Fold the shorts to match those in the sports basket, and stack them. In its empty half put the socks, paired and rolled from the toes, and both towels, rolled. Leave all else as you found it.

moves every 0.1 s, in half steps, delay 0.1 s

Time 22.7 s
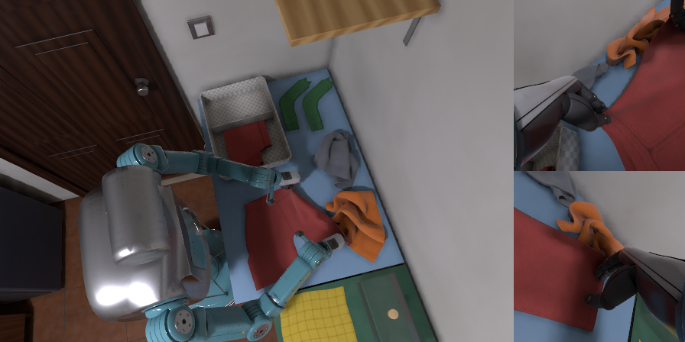C568 R549807293500600500591500541040t515520624i521574626m504575625e479772230 L515798351506600502407506463001t516466625i522450626m509449626e426776370

R489502494
R489502494
R489504494
R490504493
R490502493
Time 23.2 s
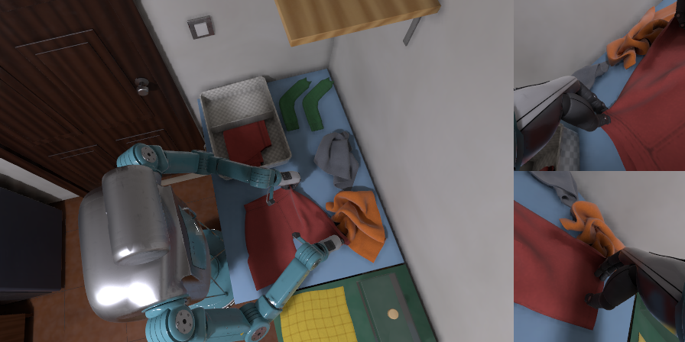C568 R546807292500600500591500541040t515520624i521574626m504575625e477773227 L515798351506600502407507463001t516466625i522450626m509449626e426776370

R489504494
R489504494t500499501
R487502494
R487504494
R487504494i500500499
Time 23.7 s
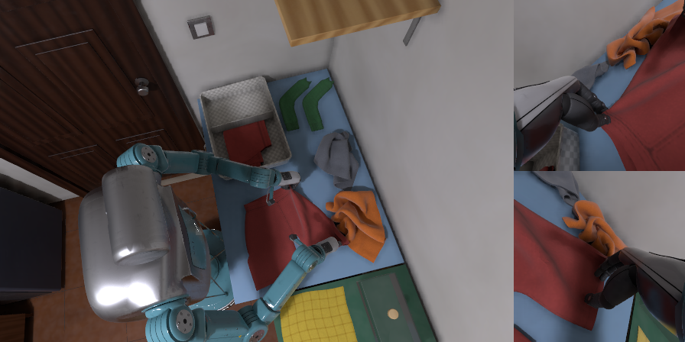C568 R544807290500600500591500541040t515519625i521574626m504575625e475774226 L515798351506600502407506463001t516466625i522450626m509449626e426776370

R489504494
R489504494m499499499
R489502494
R487502494i500500501
R487504494t499498500
